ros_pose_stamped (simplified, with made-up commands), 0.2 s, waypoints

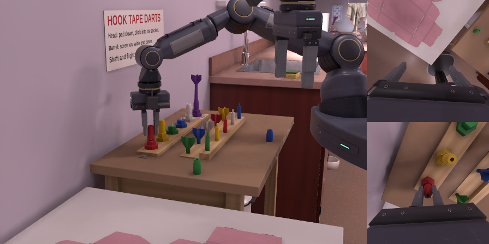R 655 -213 905, 0 0 -100, -100 -9 0, 21. L 430 271 1139, 0 0 -100, 0 -100 0, 110. Camera 781 1034 1266, -17 -95 -26, -98 18 0
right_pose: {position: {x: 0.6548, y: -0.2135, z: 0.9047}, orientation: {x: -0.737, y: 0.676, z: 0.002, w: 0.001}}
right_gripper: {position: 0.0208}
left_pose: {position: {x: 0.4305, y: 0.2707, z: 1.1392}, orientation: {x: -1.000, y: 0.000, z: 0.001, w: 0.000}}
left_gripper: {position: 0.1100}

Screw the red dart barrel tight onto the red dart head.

right_pose: {position: {x: 0.6550, y: -0.2132, z: 0.9021}, orientation: {x: -0.329, y: 0.944, z: 0.002, w: 0.001}}
right_gripper: {position: 0.0005}
left_pose: {position: {x: 0.4309, y: 0.2711, z: 1.1392}, orientation: {x: -1.000, y: 0.000, z: 0.001, w: 0.000}}
